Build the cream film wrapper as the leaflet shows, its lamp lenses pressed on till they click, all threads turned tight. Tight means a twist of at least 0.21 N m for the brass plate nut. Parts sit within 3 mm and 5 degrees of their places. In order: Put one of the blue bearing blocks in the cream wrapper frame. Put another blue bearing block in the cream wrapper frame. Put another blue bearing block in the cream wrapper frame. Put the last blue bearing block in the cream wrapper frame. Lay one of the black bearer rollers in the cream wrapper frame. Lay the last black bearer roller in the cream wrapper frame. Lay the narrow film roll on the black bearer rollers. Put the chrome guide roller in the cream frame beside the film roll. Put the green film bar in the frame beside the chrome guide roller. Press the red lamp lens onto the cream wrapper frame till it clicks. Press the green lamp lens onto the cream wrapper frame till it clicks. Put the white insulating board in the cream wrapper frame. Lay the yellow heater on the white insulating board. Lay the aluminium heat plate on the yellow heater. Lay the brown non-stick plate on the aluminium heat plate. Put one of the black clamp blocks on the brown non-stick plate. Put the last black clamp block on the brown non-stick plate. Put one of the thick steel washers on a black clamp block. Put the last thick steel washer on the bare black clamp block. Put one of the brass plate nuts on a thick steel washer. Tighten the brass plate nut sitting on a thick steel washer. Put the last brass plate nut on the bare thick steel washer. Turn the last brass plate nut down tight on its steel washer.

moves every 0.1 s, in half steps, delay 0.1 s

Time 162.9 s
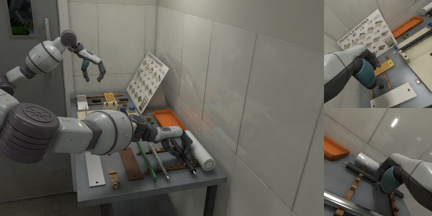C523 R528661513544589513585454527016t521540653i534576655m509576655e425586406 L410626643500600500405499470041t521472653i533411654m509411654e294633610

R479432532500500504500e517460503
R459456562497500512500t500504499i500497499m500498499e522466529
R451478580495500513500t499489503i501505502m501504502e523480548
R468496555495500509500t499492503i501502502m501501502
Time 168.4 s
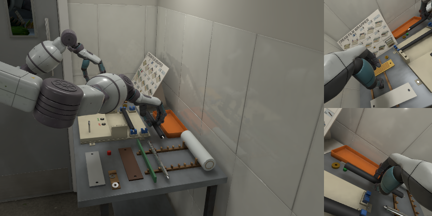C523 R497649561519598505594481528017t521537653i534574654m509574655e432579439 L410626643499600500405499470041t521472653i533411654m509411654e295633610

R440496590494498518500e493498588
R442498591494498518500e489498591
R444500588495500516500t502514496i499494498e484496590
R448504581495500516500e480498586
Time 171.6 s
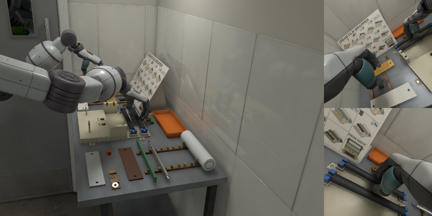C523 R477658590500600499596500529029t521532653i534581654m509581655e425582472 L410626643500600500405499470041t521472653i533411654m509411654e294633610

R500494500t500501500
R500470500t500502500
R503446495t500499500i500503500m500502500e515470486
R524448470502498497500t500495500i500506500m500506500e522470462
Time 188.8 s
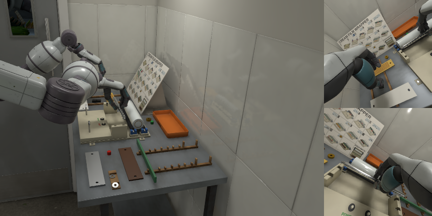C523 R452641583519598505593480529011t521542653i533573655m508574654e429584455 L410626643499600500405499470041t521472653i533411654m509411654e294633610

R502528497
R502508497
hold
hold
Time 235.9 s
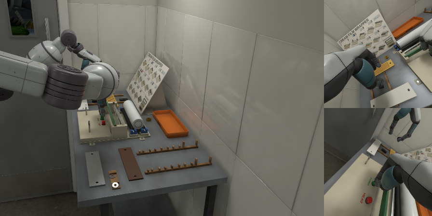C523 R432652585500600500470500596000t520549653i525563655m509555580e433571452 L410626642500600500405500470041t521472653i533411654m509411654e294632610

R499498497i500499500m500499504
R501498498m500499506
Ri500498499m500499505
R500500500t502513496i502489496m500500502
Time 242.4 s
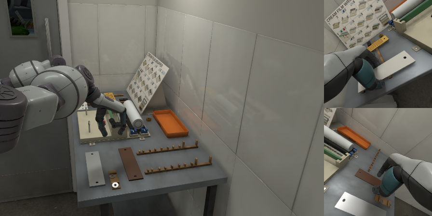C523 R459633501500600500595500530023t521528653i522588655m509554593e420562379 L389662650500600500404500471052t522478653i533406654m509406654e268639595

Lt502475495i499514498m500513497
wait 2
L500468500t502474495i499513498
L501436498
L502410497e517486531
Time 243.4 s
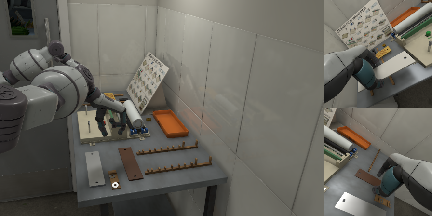C523 R459633501500600500595500530023t521528653i522588655m509554593e420562379 L391640644500600500404500471050t522477653i534407654m509407654e272636601

L535488405e529518478
L534498402e528520472
L536496403e532520470
L534500402497500501500
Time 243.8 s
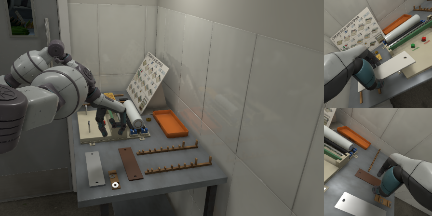C523 R459633501500600500595500530023t521528653i522588655m509554593e421563379 L399637623500600500404500471050t522477653i534407654m509407654e279640597

L534502402
L536500403
L534500402
L533500404
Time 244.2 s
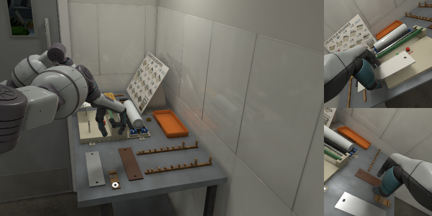C523 R459633501500600500595500530023t521528653i522588655m509554593e421563379 L406637602499600499404499471050t522477653i534407654m509407654e286644590

L535500405e543518453
L534500406
L531502411
L521514440
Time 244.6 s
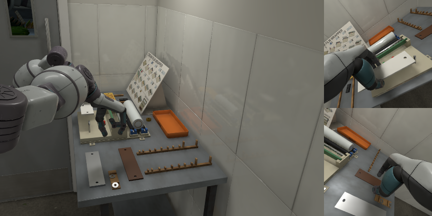C523 R459633501500600500595500530023t521528653i522588655m509554593e421563379 L414637581500600499404499471050t522477653i534407654m509407654e295648581

L510522471
L503516490
L499506497
hold
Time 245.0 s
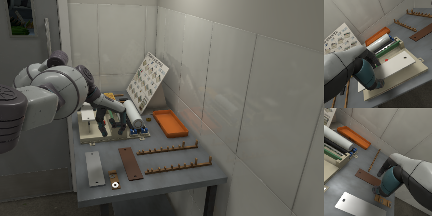C523 R459633501500600500595500530023t521528653i522588655m509554593e420563379 L416640575499600499404499471050t522477653i534407654m509407654e297649576

hold
hold
L502502501
L501504503498498499500
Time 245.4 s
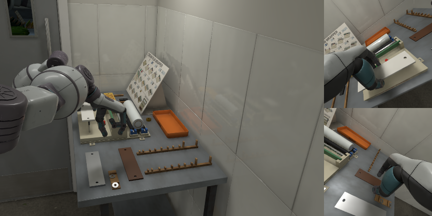C523 R459633501500600500595500530023t521528653i522588655m509554593e420563379 L416641575499600499404499471050t522477653i534407654m509407654e297649576

L501506503
L502506501497500501500
L502506501
L500508500t503474495
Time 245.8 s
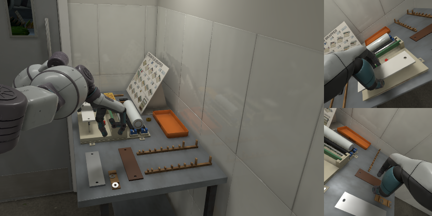C523 R459633501500600500595500530023t521528653i522588655m509554593e420563379 L416642575499600497404499470050t522477653i534407654m509407654e297650575

L499508497
L502504497
L503502499
L502502504
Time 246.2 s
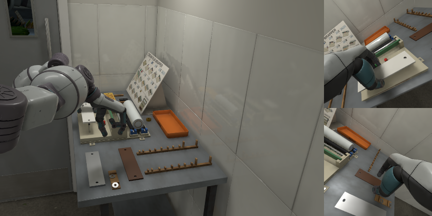C523 R459633501500600500595500530023t521528653i522588655m509554593e420563379 L416643575499600497405499470050t522477653i534407654m509407654e296650575

L500502504
L496500502
L496500500
L497502498
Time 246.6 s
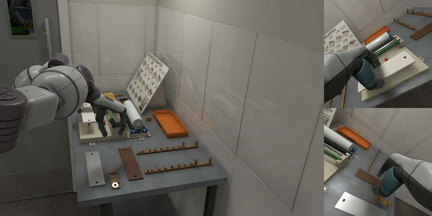C523 R459633501500600500595500530023t521528653i522588655m509554593e420563379 L416644575499600497404499471050t522477653i534407655m509407654e296650575

L499502497
L504502498
L503504499
hold
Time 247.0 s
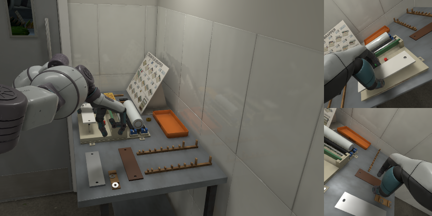C523 R459633501500600500595500530023t521528653i522588655m509554593e420563379 L416644575499600497404499471050t522477653i534407655m509407654e295650575

hold
L499500502
hold
L500500500
hold
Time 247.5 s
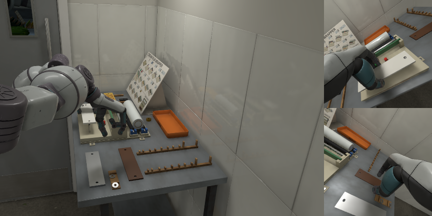C523 R459633501500600500595500530023t521528653i522588655m509554593e420563379 L416645575499600497404499470050t522477653i534407655m509407654e295650575

L500506500
L500514500502500501500
L500518500
L500520500
L499524497
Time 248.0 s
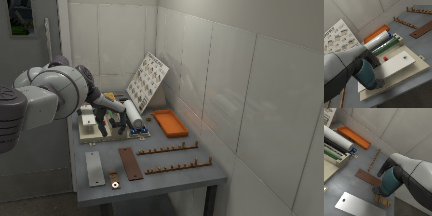C523 R459633501500600500595500530023t521528653i522588655m509554593e420563379 L416647575499600498404498470050t522477653i534407655m509407654e294650574

L499526497
L500526500
L500524500
L500520500
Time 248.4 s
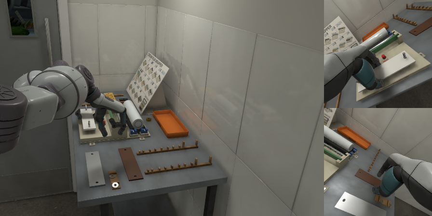C523 R459633501500600500595500530023t521528653i522588655m509554593e420563379 L416652575499600498404498470050t522477653i534407655m509407654e291650573

L500514500
L500508500
hold
hold
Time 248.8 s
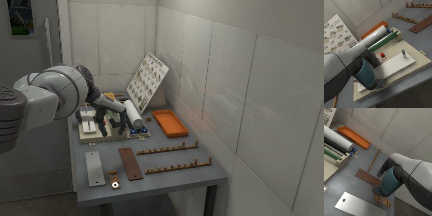C523 R459633501500600500595500530023t521528653i522588655m509554593e420563379 L416656575499600498404499470050t522477653i534407655m509407654e289651573

Lt502480497i499510499m499510498
Lt501493499i500503499m500503499
Lt500501500i500499500m500499500
hold
Li500499500m500499500
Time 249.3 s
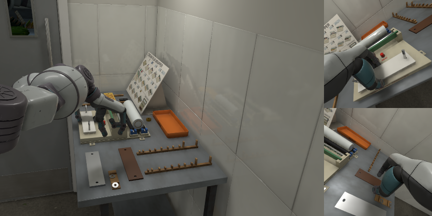C523 R459633501500600500595500530023t521528653i522588655m509554593e420563379 L416656575499600498404499470052t522479653i534406654m509406654e289651573

Lt501500500i500499500m500499500
Lt500502500i500496500m500496500
Lt500506499i500493500m500493500
Li499492500m500492501
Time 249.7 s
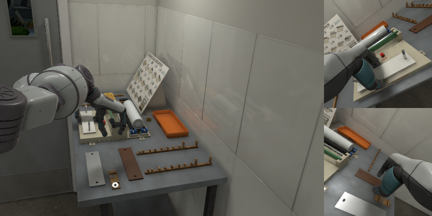C523 R459633501500600500595500530023t521528653i522588655m509554593e420563379 L416656575499600498404499470056t523481653i534405654m509405654e289651573

Lt499503500i499494500m500493501
L500496500
L500470500t499499500i500502500
L502442504t499500500i500502500m500496500
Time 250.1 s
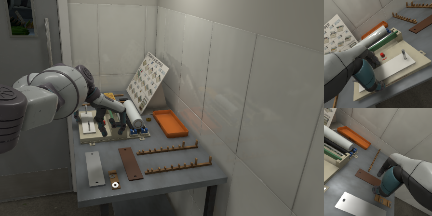C523 R459633501500600500595500530023t521528653i522588655m509554593e420563379 L416655575499600498404499470068t522485653i533397654m509398655e289651573

L504424516m500501500
L506424534t500501500m500503499
L511446564m500504500
L515474590
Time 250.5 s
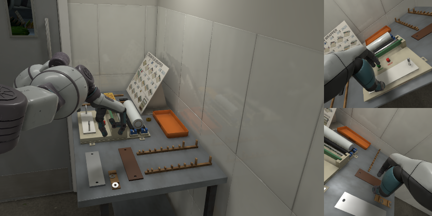C523 R459633501500600500595500530023t521528653i522588655m509554593e420563379 L417641578499600498404499470067t521485653i533398654m509397655e298649577

L515490601
L516496604501498498500
L517498602
L515500601
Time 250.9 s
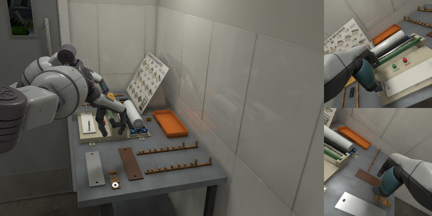C523 R459633501500600500595500530023t521528653i522588655m509554593e420563379 L420637599499600498405499470067t521486653i533398654m509399655e301644588

L515500601
L517500602
L516500600
L516498600e517476535
